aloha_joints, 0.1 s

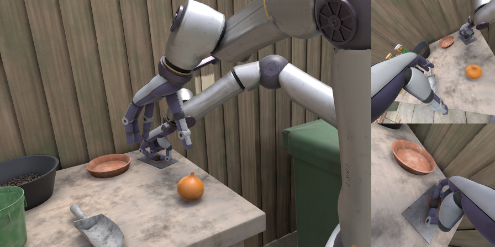R joints -15 55 73 -52 28 46, 725 -95 -5, 0 1 -100, 100 9 0, 6, tips 18 30 113, 25 72 114, 5 32 79, -11 28 70. L joints -30 -4 120 -47 48 51, 418 201 226, 0 0 -100, -100 0 0, 106, tips 17 12 136, 28 -115 137, 5 -116 138, -18 -116 134. Camera -14 672 448, 59 -75 -29, -80 -59 -9
[-0.526, -0.069, 2.093, -0.816, 0.833, 0.888, 1.00, 0.017, 0.012, 0.136, 0.028, -0.115, 0.137, 0.005, -0.116, 0.138, -0.018, -0.116, 0.134, -0.266, 0.964, 1.275, -0.910, 0.480, 0.800, 0.05, 0.018, 0.030, 0.113, 0.025, 0.072, 0.114, 0.005, 0.032, 0.079, -0.011, 0.028, 0.070]

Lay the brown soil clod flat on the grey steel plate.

[-0.526, -0.069, 2.093, -0.816, 0.833, 0.888, 1.00, 0.017, 0.012, 0.136, 0.028, -0.115, 0.137, 0.006, -0.116, 0.138, -0.018, -0.116, 0.134, -0.266, 0.964, 1.275, -0.911, 0.479, 0.801, 0.03, 0.018, 0.031, 0.113, 0.025, 0.071, 0.114, 0.005, 0.032, 0.079, -0.011, 0.028, 0.070]
